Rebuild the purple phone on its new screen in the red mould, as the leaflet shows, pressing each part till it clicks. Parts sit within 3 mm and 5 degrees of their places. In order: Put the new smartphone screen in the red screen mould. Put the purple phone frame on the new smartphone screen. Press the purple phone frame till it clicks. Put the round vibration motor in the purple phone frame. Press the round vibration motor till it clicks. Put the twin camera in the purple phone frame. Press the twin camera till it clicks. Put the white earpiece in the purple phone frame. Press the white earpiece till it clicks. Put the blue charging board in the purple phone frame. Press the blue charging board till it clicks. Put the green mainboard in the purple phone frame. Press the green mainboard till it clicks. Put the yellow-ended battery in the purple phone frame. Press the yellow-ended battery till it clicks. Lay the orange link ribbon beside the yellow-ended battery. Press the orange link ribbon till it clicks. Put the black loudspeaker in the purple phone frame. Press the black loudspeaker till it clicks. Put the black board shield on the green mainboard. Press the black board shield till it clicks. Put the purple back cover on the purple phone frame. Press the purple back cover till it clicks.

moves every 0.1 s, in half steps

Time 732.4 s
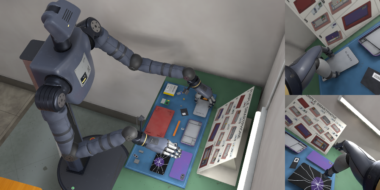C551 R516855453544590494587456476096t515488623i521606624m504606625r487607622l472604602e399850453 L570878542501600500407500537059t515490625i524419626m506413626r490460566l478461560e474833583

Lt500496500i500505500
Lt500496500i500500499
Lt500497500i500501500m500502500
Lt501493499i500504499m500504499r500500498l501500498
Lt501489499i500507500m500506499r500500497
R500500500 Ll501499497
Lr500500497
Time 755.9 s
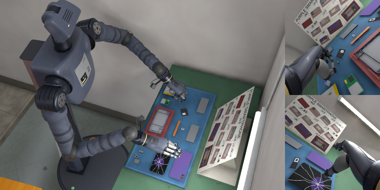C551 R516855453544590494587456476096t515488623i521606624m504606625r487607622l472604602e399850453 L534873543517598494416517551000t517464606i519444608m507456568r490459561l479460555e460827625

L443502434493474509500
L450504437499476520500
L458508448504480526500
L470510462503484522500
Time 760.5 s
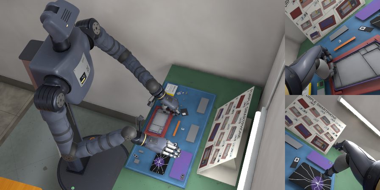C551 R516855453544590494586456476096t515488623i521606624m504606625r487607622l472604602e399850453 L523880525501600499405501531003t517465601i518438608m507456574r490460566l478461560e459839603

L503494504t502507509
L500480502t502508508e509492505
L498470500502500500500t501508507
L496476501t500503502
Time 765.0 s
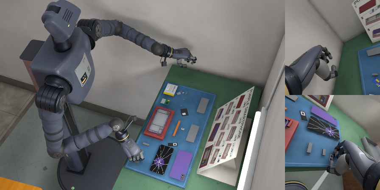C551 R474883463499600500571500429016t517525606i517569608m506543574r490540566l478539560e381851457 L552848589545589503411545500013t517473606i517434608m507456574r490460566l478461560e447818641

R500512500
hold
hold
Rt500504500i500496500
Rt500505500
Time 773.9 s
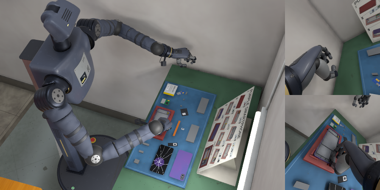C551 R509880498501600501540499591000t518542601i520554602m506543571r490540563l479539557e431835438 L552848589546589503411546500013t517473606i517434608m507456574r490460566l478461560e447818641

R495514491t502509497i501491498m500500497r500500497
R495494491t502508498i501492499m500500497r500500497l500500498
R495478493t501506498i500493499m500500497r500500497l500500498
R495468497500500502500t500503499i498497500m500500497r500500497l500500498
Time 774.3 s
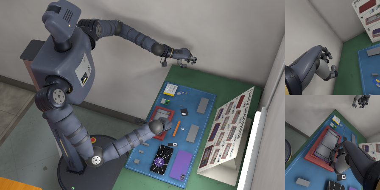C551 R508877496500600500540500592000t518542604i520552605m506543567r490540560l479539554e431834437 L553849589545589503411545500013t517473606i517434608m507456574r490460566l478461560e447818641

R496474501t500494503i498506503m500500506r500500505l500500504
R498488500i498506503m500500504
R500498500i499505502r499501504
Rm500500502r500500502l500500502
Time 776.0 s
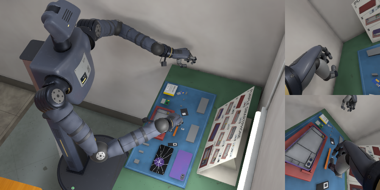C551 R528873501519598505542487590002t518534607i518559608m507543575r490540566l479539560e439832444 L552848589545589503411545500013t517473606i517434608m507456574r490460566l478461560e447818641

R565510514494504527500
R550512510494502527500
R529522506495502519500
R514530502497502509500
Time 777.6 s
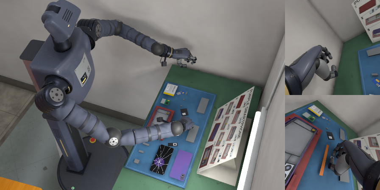C551 R538884503504600509552490585002t518534607i518559608m507543575r490540566l479539560e451826457 L552848589545589503411545500013t517473606i517434608m507456574r490460566l478461560e447818641

hold
hold
Rt500505500i500496500
Ri500495500
hold
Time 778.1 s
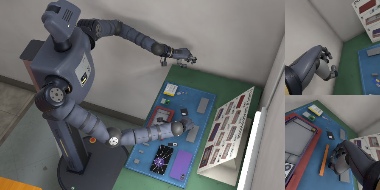C551 R538885503505600509552490585000t518537607i518557608m507543575r490540566l479539560e451826457 L552848589545589503411545500013t517473606i517434608m507456574r490460566l478461560e447818641

Rt500497500i500499500
Rt500500498i501498498m500500498r500500498l500500499
Rm500500497r500500497l501500497
Rt500502499i500497499m500500497r500500497
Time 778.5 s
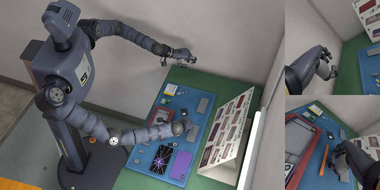C551 R538885503505600509552490585000t518536606i519555607m507543573r490540565l479539559e451826457 L552848589545589503411545500013t517473606i517434608m507456574r490460566l478461560e447818641

Rm500500497r500500497l501500497
Rm500500497r500501498l500501498
Rr500501498
hold
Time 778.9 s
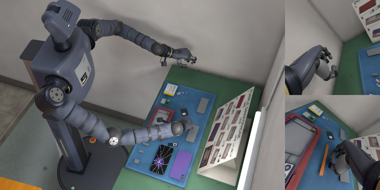C551 R538884503505600509552490585000t517536606i519555608m507543569r490540562l479540556e451826457 L552848589545589503411545500013t517473606i517434608m507456574r490460566l478461560e447818641

R500498500m500501499l500500499
R500492500
R500482500
R500472500
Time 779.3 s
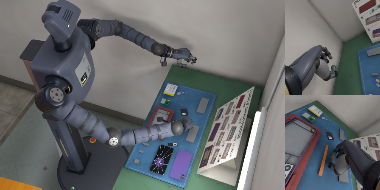C551 R538883503505600509552490585000t517536606i519555608m507544568r490541561l479540555e451826456 L552848589545589503411545500013t517473606i517434608m507456574r490460566l478461560e447818641

R500468500
R498478500
hold
hold
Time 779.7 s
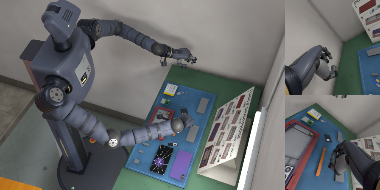C551 R538878503505600509552490585000t517536606i519555608m507544568r490541561l479540555e451826455 L552848589545589503411545500013t517473606i517434608m507456574r490460566l478461560e447818641

hold
hold
R488482498501500494500
R473468494500500488500
R448472490499498478500
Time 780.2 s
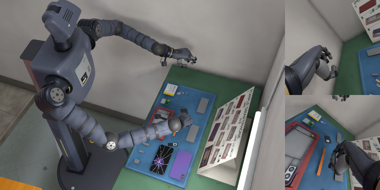C551 R536875503509599509551488585000t517536606i519555608m507544568r490541561l479540555e447828451 L553848589545589503411545500013t517473606i517434608m507456574r490460566l478461560e447818641

R425484487499496470500
R406492484498494474500
R400496483496494484500
R411502486495494505500
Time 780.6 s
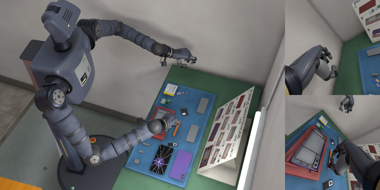C551 R518872499526596507545481587000t517536606i519555608m507544568r490541561l479540555e427837438 L552848589545589503411545500013t517473606i517434608m507456574r490460566l478461560e447818641

R427506489492494526500
R442506491491496534500
R450508490493496535500
R460512492494496529500
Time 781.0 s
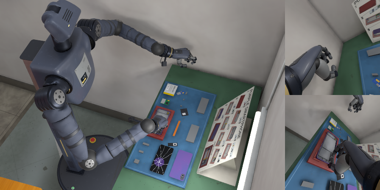C551 R503874497506600502545495589000t517536606i519555608m507544568r490541561l479540555e424836434 L553848589545589503411545500013t517473606i517434608m507456574r490460566l478461560e447818641

R473512494495498521500
R486508498498498510500
hold
hold
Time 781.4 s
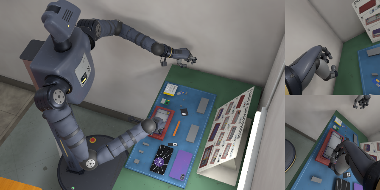C551 R499876496496600500544501590000t517536606i519555608m507544568r490541561l479540555e425836434 L552848589545589503411545500013t517473606i517434608m507456574r490460566l478461560e447818641

R500500500
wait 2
R500506500501502504500
R500510500501504506500
R500512500501504506500
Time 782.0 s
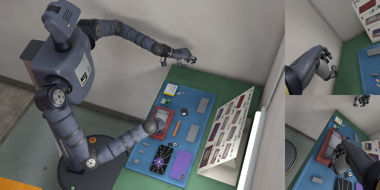C551 R499877496494600501545502589000t517536606i519555608m507544568r490541561l479540555e426836434 L552848589545589503411545500013t517473606i517434608m507456574r490460566l478461560e447818641

R500510500
hold
Ri500499499
Rt500501500
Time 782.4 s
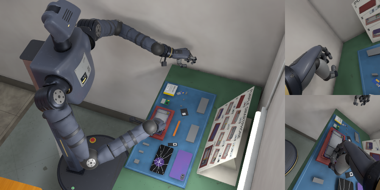C551 R499878496493600501546502589000t517536606i519555608m507544568r490541561l479540555e426836435 L552848589545589503411545500013t517473606i517434608m507456574r490460566l478461560e447818641

Rt500499500i500501500
Rt500497500i500502500
Rt500496500i499504500
Rt500496500
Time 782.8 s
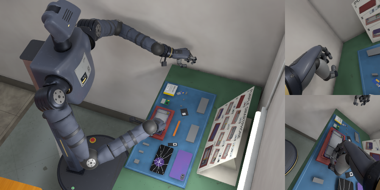C551 R499878496493600501546503589003t517533606i518558608m507544568r490541561l479540555e426836435 L552848589545589503411545500013t517473606i517434608m507456574r490460566l478461560e447818641

hold
Rt500501500i500502500m500500502r500500502l500500502
Rt500501500i500502500m500499504
R500492500r500499503
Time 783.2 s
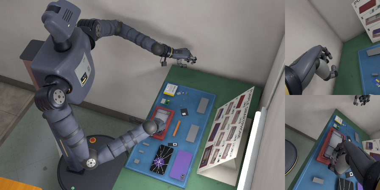C551 R499878496493600501546503589004t517533606i518561608m507543571r490541563l478540557e426836435 L552848589545589503411545500013t517473606i517434608m507456574r490460566l478461560e447818641

R500484498t500498500i499502500m500499503r500500502l500500502
R497484492499500496500m499500502r500500502
R492490485499500492500r500500502
R489494481499500492500i500501500m500501501l500500501
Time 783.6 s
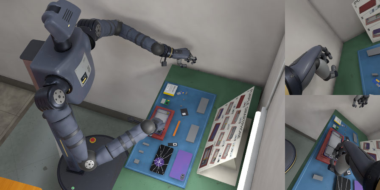C551 R498875494496600500546501589007t517531606i518562608m506543573r491540566l478540558e424836433 L552848589545589503411545500013t517473606i517434608m507456574r490460566l478461560e447818641

R491494483499500492500
R496496490l501499501
hold
R500500500
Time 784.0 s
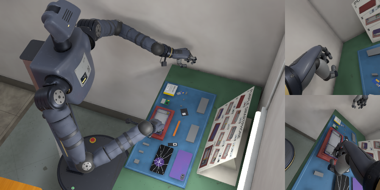C551 R497875492499600500546501589007t517531606i518563608m507544574r491540566l479539559e422836430 L552848589545589503411545500013t517473606i517434608m507456574r490460566l478461560e447818641

hold
hold
R500514498
R500526498
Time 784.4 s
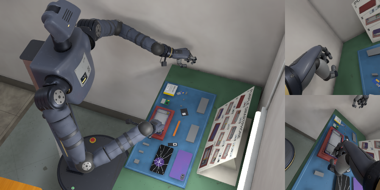C551 R497876492499600500546501589007t517531606i518563608m507544574r491540566l479539559e422836430 L552848589545589503411545500013t517473606i517434608m507456574r490460566l478461560e447818641

R500526500
R500520500
R500522498
R497528496500500500500
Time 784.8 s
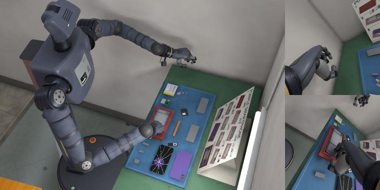C551 R498879493500600501546499589006t517531606i519561605m507544574r491540566l479539559e421837431 L552848589546589503411546500013t517473606i517434608m507456574r490460566l478461560e447818641

R497532496
R495538495i499503505
Ri498504507
R493530491i498506509
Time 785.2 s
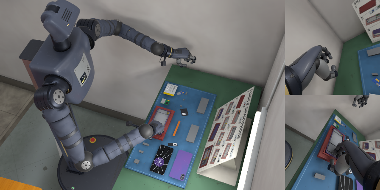C551 R498880494501600502546497589005t517531606i519559602m507544574r491540566l479539559e421837432 L552848589546589503411546500013t517473606i517434608m507456574r490460566l478461560e447818641

R493514491i497507510
R493496491i497508511
R495482493i497508509
R497474496i498507506
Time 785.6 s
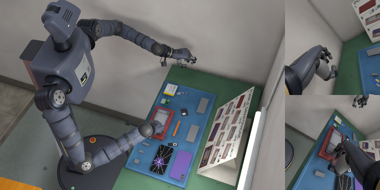C551 R497877492500600501546500589009t517531606i517566612m507544574r491540566l479539559e421836431 L552848589545589503411545500013t517473606i517434608m507456574r490460566l478461560e447818641

R500478500
Ri501497496
Ri501495495
Ri501496495
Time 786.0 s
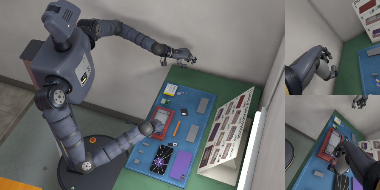C551 R497875492499600500546500589008t517531606i517564609m507544574r491540566l479539559e421836430 L552848589545589503411545500013t517473606i517434608m507456574r490460566l478461560e447818641

hold
Ri500499499
hold
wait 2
R500514500
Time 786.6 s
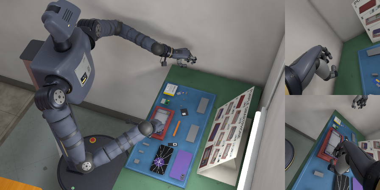C551 R497875492500600500546500589007t517531606i518563608m507544574r491540566l479539559e422836430 L552848589545589503411545500013t517473606i517434608m507456574r490460566l478461560e447818641

R500526500
R500526500
R500522500
R500522500498500500500
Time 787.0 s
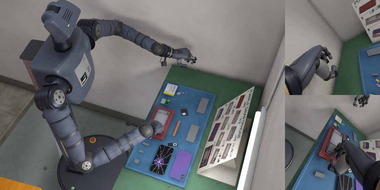C551 R498879493500600501546499589007t517531606i518561606m507544574r491540566l479539559e421836431 L552848589545589503411545500013t517473606i517434608m507456574r490460566l478461560e447818641

R497526496
R497532494i499502503
R495538495i499503505
R495538493i498504507
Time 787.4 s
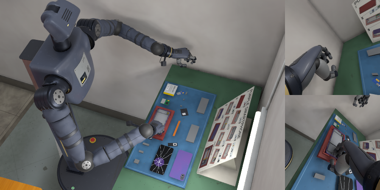C551 R499880494501600502546498589005t517531606i519558601m507544574r491540566l479539559e421837432 L552848589546589503411546500013t517473606i517434608m507456574r490460566l478461560e447818641

R493532491i498506509
R492514489i497508511
R492496489i497509512
R493482493i497509510
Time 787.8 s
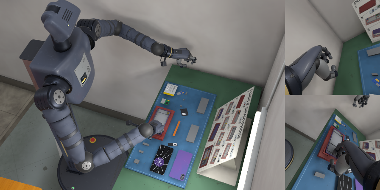C551 R498878493500600501545500589007t517531606i518562609m507544574r491540566l479539559e421836431 L552848589545589503411545500013t517473606i517434608m507456574r490460566l478461560e447818641

R495474497
R500480500i499505503
R500490500500500500500i501497496
Ri501495494
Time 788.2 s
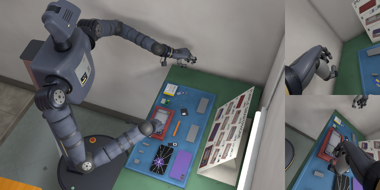C551 R497875492499600500546500589009t517531606i517566611m507544574r491540566l479539559e422836430 L552848589545589503411545500013t517473606i517434608m507456574r490460566l478461560e447818641

Ri501495495
hold
hold
hold
Le493514491
